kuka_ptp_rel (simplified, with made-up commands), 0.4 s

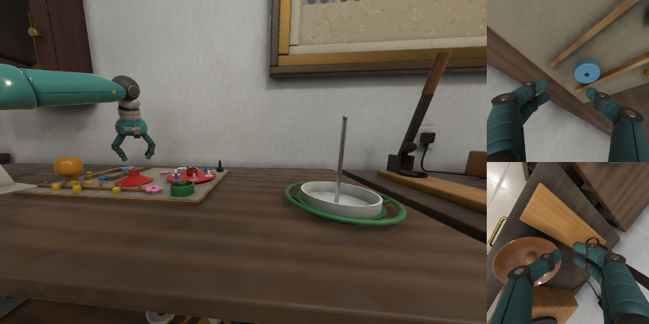R joints 131 66 -100 63 -56 68 134, 694 -243 160, 25 31 -92, 36 85 39, 15, tips 0 -17 145, 12 16 147, -12 16 147. L joints 31 85 14 75 -119 89 151, 480 705 65, 20 34 -92, -94 34 -8, 57, tips 0 37 146, 12 -36 147, -12 -36 146. Torso joints 366. Base. Head 31 10. Camera 172 48 145, 84 51 -17, 52 -85 0

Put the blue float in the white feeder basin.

R: GRIP(15.3)
L: PTP_REL {A1 -3.32, A2 -0.16, A3 2.11, A4 2.68, A5 -1.98, A6 3.68, A7 12.44}
L: GRIP(56.9)
